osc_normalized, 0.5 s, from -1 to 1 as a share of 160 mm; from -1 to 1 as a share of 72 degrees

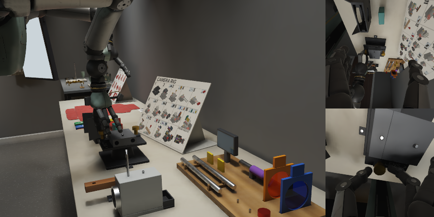R 354 118 100, -1 -2 -100, 29 -96 1, 33, tips 0 -26 145, 23 102 129, 0 25 147, -23 103 129. L 452 354 279, -1 -48 -88, 100 0 -1, 126, tips 0 76 145, 23 -74 147, 0 -74 147, -23 -74 147. Base. Camera 207 -990 406, 33 92 -21, 94 -35 -5

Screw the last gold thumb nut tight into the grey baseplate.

[0.001, 0.000, 0.003, -0.001, 0.001, -0.006, 0.64, 0.000, 0.024, 0.001, 0.000, 0.000, 0.000, 0.000, -0.038, 0.001, 0.000, 0.000, 0.000, 0.000, 0.000, 0.000, 0.000, 0.000, 0.000, -1.00, 0.000, 0.000, 0.000, 0.000, 0.000, 0.000, 0.000, 0.000, 0.000, 0.000, 0.000, 0.000, 0.000, 0.000, 0.000]
